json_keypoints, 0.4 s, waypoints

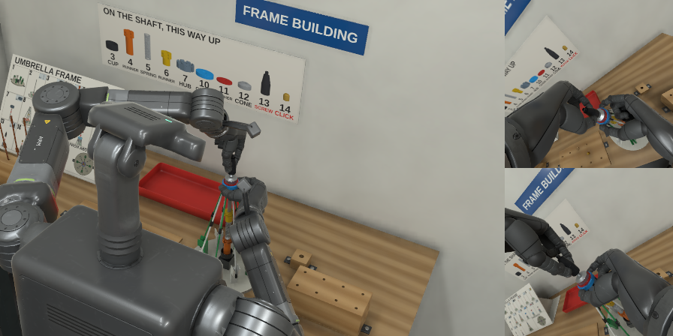R 547 74 281, 41 88 -26, 91 -42 0, 22, tips 15 21 124, 15 72 125, 6 45 62, -11 43 56, -22 42 51. L 548 80 339, -2 0 -100, -100 0 2, 5, tips 15 -33 124, 16 -61 125, 7 -45 63, -10 -43 56, -22 -42 51. Base. Camera -572 -457 1247, 74 32 -59, 44 -90 6
{"right": {"points": [498.6, -30.9, 312.3, 528.0, 83.2, 281.3, 566.5, 65.4, 281.5], "thumb": [14.8, 21.2, 124.4], "index": [15.0, 72.0, 125.3], "middle": [6.1, 45.3, 62.4], "ring": [-10.6, 42.9, 55.7], "little": [-22.1, 41.6, 50.9]}, "left": {"points": [551.0, 79.6, 459.0, 535.5, 79.7, 339.3, 560.8, 79.6, 338.7], "thumb": [14.9, -32.8, 124.3], "index": [16.1, -61.4, 124.9], "middle": [6.8, -44.8, 62.8], "ring": [-10.3, -42.7, 55.6], "little": [-22.0, -41.7, 50.6]}, "base": [0.0, 0.0, 0.000]}

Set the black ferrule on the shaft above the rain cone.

{"right": {"points": [498.7, -30.9, 312.2, 535.0, 80.1, 281.2, 559.9, 68.6, 281.3], "thumb": [15.4, 34.4, 122.1], "index": [16.7, 58.2, 122.3], "middle": [6.1, 45.4, 62.3], "ring": [-10.8, 43.1, 55.3], "little": [-21.3, 40.8, 51.7]}, "left": {"points": [551.3, 80.2, 450.7, 538.5, 80.2, 330.9, 558.4, 80.2, 330.5], "thumb": [15.8, -44.4, 121.1], "index": [17.5, -51.0, 121.6], "middle": [6.7, -44.6, 63.0], "ring": [-10.6, -42.1, 56.1], "little": [-21.5, -41.6, 50.7]}}
